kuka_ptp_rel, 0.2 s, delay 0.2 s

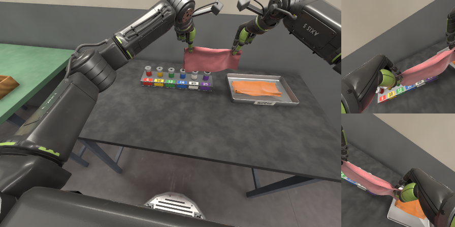R joints 99 27 -86 57 -98 63 -148, 696 -159 251, 1 17 -99, 100 6 2, 0, tips 15 37 124, 16 53 125, 6 45 64, -10 43 57, -22 42 52. L joints 88 10 -65 62 47 -76 54, 684 24 252, 12 -16 -98, -99 -7 -11, 0, tips 15 -40 124, 16 -53 126, 6 -45 64, -10 -42 58, -21 -41 52. Torso joints 430. Base. Head 10 52. Camera 99 12 541, 60 10 -79, 17 -99 0

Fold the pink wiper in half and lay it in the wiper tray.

; hold
